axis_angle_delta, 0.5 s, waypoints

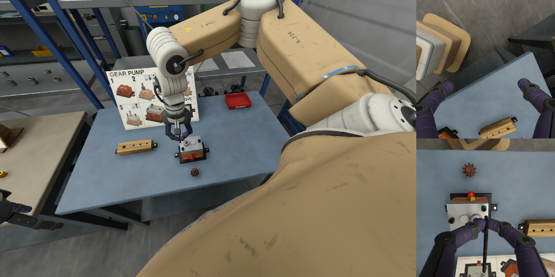R 394 -186 173, 4 4 -100, 54 84 6, 0, tips 0 -7 145, 0 9 146. L 402 236 191, 1 -2 -100, 86 50 0, 97, tips 0 57 146, 0 -56 146. Base. Head -41 52. Camera 74 -49 598, 46 -41 -79, -66 -75 0

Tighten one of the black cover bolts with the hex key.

right position: 0.1 -0.1 -1.9; rotation: -0.74 0.32 0.58 2.9; thumb: 0.0 2.6 -1.6; index: 0.0 -3.5 -2.3
left position: 0.0 0.0 0.0; gripper: 9.7; thumb: 0.0 0.0 0.0; index: 0.0 0.0 0.0
base: 0.0 0.0 0.0
head: 0.1 0.0
